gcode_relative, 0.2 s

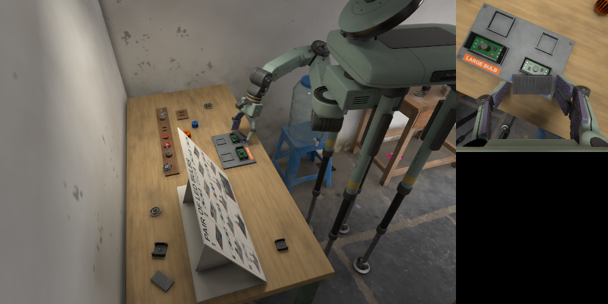R 553 -81 916, 33 20 -92, 55 -83 1, 86. Base. Camera 679 900 1657, -5 -76 -65, -100 9 -3

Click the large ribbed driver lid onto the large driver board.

G91 G1 X0.7 Y0.0 Z-2.1
